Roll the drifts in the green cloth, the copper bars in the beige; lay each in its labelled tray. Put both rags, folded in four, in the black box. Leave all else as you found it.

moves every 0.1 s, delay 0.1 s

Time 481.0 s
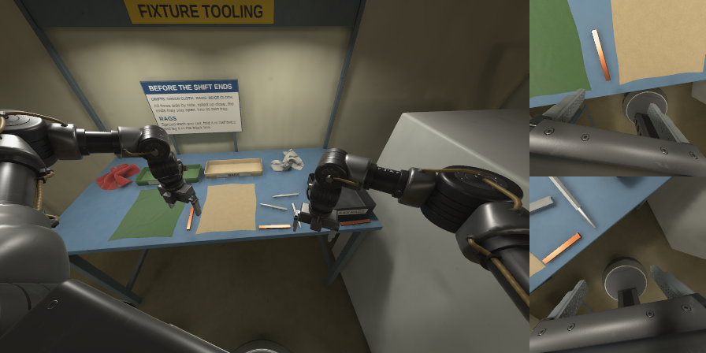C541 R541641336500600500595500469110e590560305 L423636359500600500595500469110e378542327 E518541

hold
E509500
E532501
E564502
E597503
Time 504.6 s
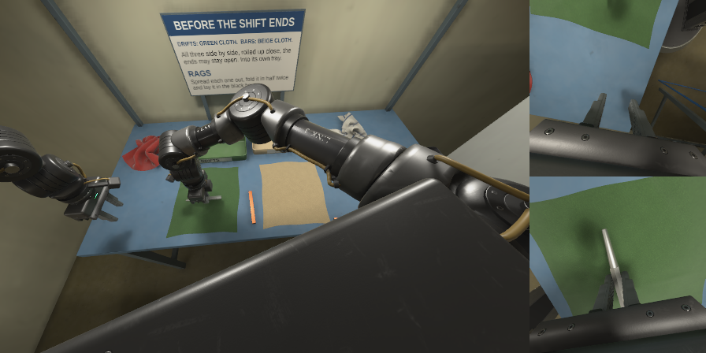C557 R441662328500600500490500600015e495565334 L381635304500600500510500400040e355534258 E477557

R501510500
R500509499
R500506499
hold
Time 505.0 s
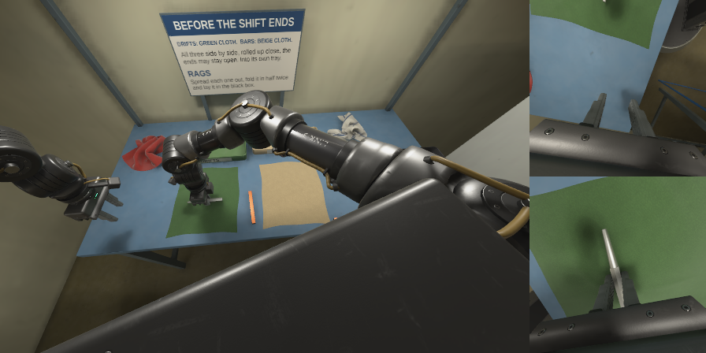C557 R441666327500600500490500600015e495568333 L381635304500600500510500400040e355534258 E477557

hold
hold
R500499500500500499506
hold
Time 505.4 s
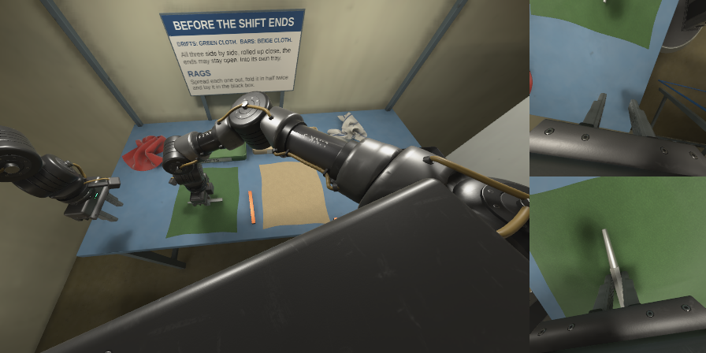C557 R441666327500600500490500600015e494568332 L381635304500600500510500400040e355534258 E477557

R500500500500500500510
R501501500500500500509
hold
hold
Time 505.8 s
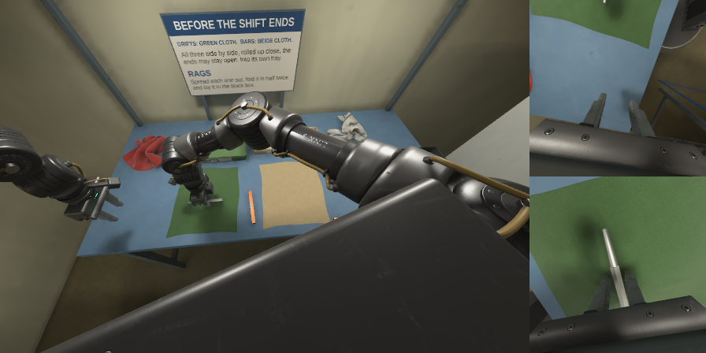C557 R441666327500600500490500600024e494568332 L381635304500600500510500400040e355534258 E477557

hold
hold
R501496500
R502489500
R503483501
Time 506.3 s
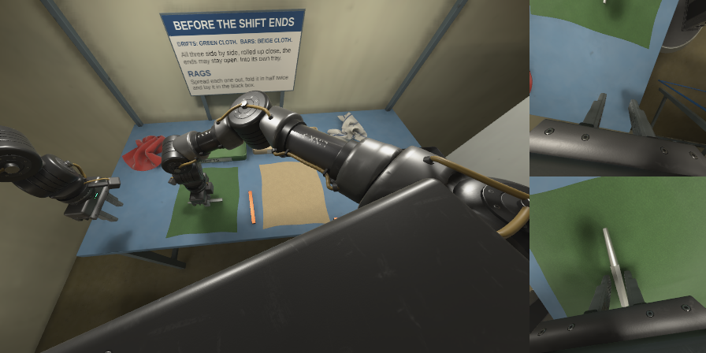C557 R442664327501600500490500600024e495566333 L381635304500600500510500400040e355534258 E477557

R503481501
R502486500
R501494500
hold
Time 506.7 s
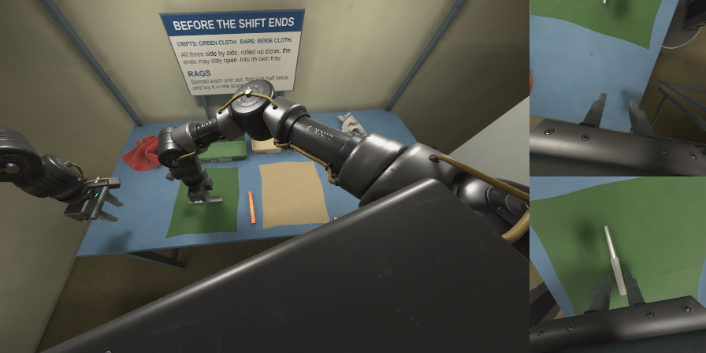C557 R442658328500600500490500600024e496563335 L381635304500600500510500400040e355534258 E477557

R500500500
hold
R511497502e510494509
R531492506e527489523
R545487509500500500504
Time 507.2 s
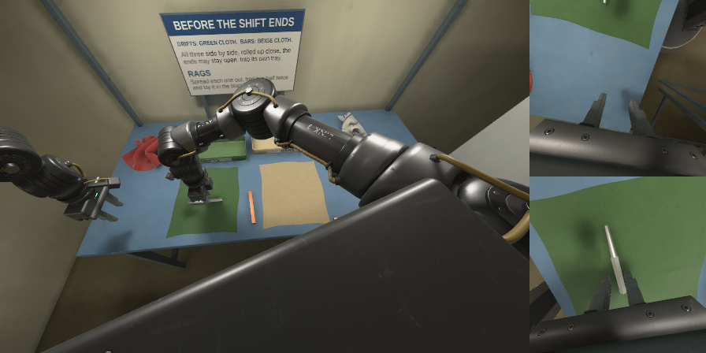C557 R446657328501600500490500600024e501560340 L381634304500600500510500400040e356534258 E477557

R550485511
R551489510
R550495509500500500500
R549499508e545495519
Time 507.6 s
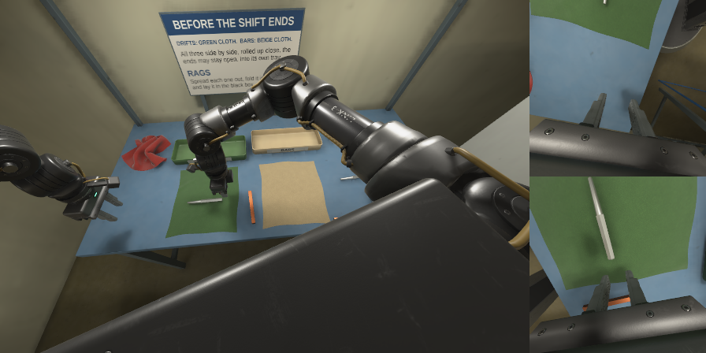C557 R466651332500600500490500600028e520556351 L380634304500600500510500400040e355533258 E477557

R548500508e545496516
R549500509e544497513
R550501509e545496511
R550501509500499500500
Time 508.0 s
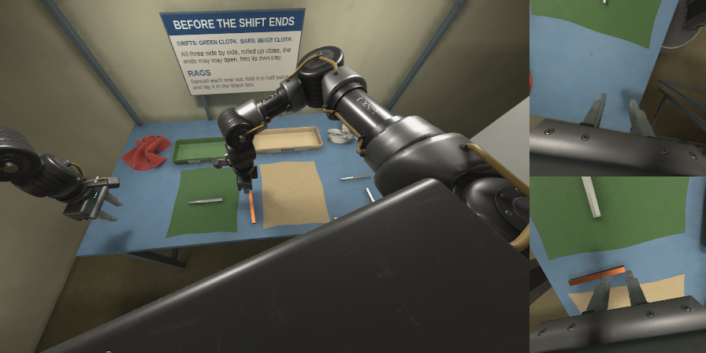C557 R487651336500600500490500600028e540555357 L381634304500600500510500400040e355534258 E477557

R550500508
R549500509
R549501509
R549501508500499499503
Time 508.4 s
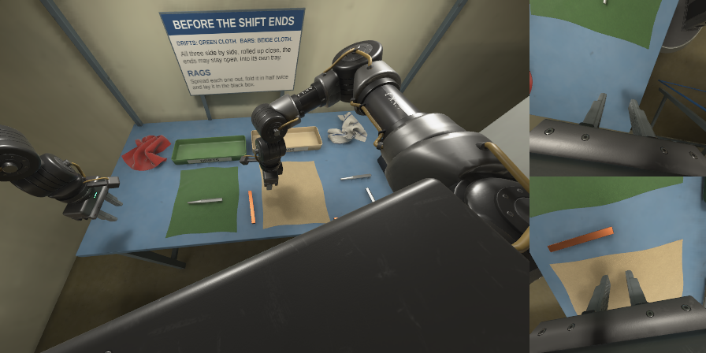C557 R508651340500600500489500599028e562554359 L381634304500600500510500400040e355533258 E477557

R550501508e549494495
R550500509
R549500509
R549500508
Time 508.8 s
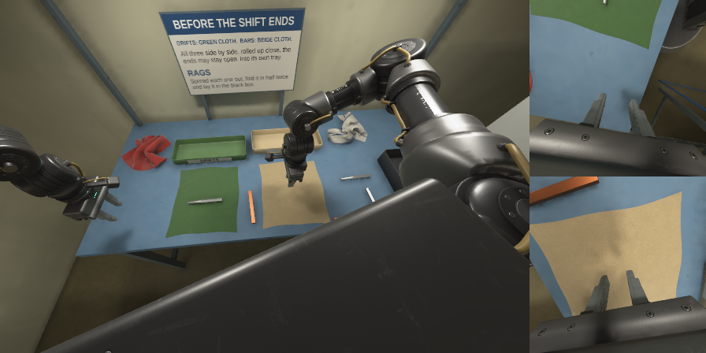C557 R529651344500600500488500599031e584552355 L381634304500600500510500400040e355533258 E477557

R549501509
R549501509
R549500508500499500500e549496475
R550500508e544494473
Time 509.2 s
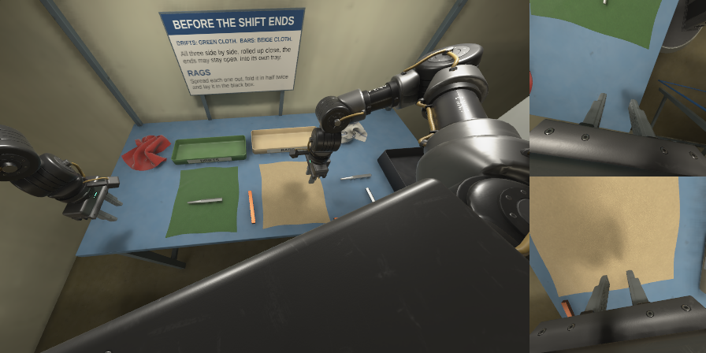C557 R550651347500600500488500599031e605551346 L381634304500600500510500400040e355533258 E477557

R549500509
R549501509
R549501509
R549500509500500500503
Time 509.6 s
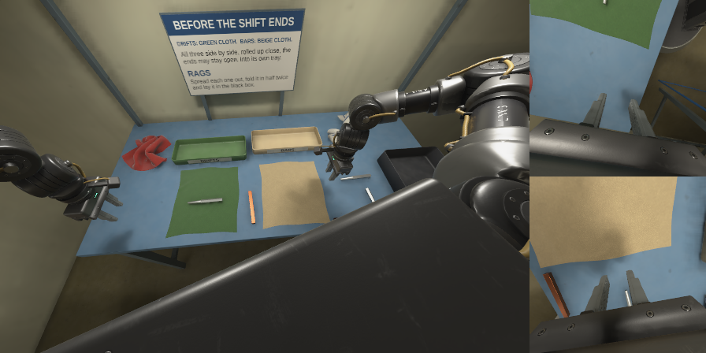C557 R571651351500600500487500599031e623551333 L381634304500600500510500400040e355534258 E477557

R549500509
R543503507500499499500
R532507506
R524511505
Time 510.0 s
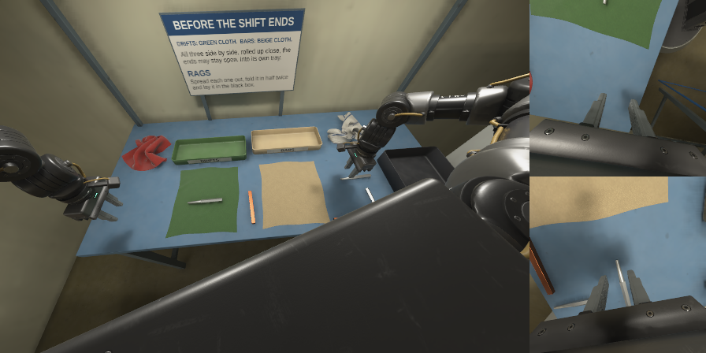C557 R590652354500600500486500599034e632551323 L380634304500600500510500400040e355534258 E477557

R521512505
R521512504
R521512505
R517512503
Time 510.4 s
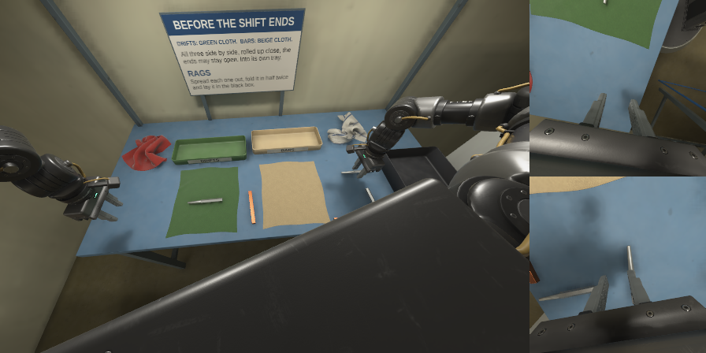C557 R600657356500600500486500599034e634553320 L381634304500600500510500400040e355534258 E477557

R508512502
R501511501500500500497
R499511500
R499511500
